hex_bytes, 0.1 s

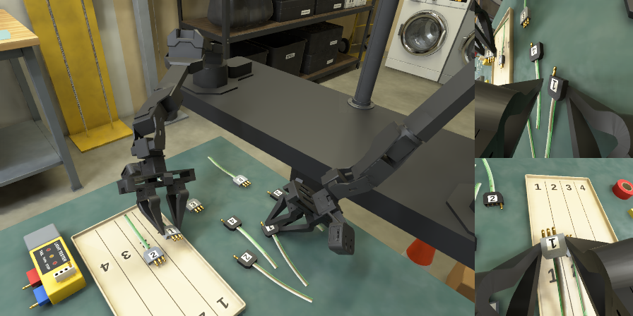R -120 465 411, 23 72 -65, -70 -34 -63, 31. L 88 496 445, -73 69 1, 67 71 22, 30. Camera 518, 1 59 81, 100 -2 0

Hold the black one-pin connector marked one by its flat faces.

7D27C38538117F4800ACE82B7E276C80080080045A
